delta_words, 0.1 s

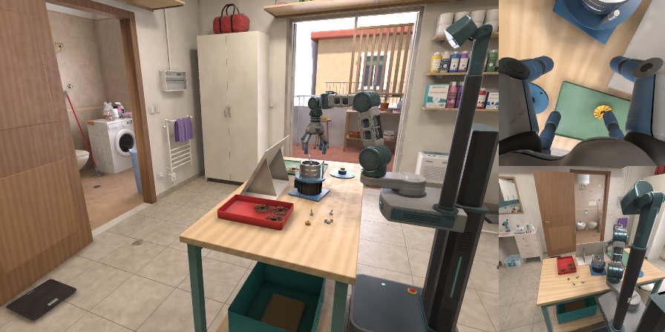R 365 383 1551, 0 100 -1, -66 0 76, 116, tips 0 -68 157, 67 0 157, 0 68 158, -68 0 158. Base. Camera 585, 0 29 96, 100 1 0

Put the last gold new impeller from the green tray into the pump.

R left 3 down 26 away 54 tipaway 0 open 1t500499500i500500500m500501500r500500500 B500500500
